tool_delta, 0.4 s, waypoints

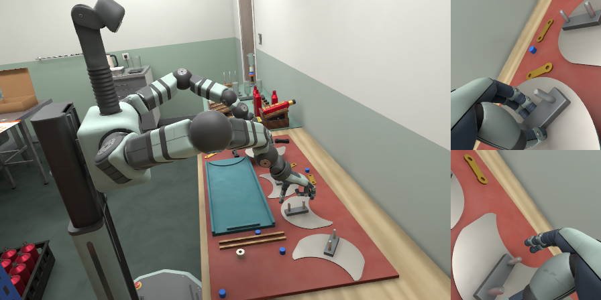R 170 563 781, -1 100 0, 99 1 16, 81, tips 13 -9 103, 20 89 104, 5 89 105, -8 34 56. L 113 564 1155, 0 100 0, -96 0 28, 20, tips 13 -22 104, 20 -54 105, 5 -55 105, -8 -35 47. Base. Camera 1434, -4 43 90, 99 10 0

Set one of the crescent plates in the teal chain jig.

R500501501t500499500i500500500m500500500r500499501 L565570493500501476485t502478493i498512496m499512495r500500500 B500500500
